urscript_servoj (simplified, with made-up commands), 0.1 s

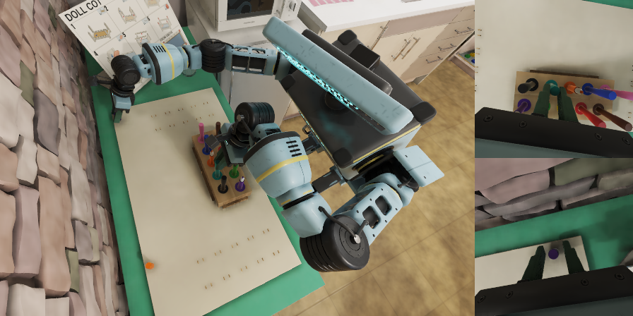R joints 126 33 -79 45 76 -69 12, 793 -379 34, 47 0 -88, 0 -100 0, 33. L joints 144 16 -84 103 87 -93 80, 519 2 142, 37 -5 -93, -12 -99 1, 15. Torso joints 234. Base. Camera 640 279 719, -27 -41 -87, -91 39 10
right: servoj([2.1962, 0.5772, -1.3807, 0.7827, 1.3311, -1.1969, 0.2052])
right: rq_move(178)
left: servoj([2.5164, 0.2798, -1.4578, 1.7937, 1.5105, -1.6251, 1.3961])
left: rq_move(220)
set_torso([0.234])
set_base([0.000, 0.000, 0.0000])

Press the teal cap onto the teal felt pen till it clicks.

right: servoj([2.1880, 0.5769, -1.3795, 0.7823, 1.3284, -1.1895, 0.2057])
left: servoj([2.4960, 0.2836, -1.4700, 1.8086, 1.4895, -1.6124, 1.4058])
left: rq_move(255)
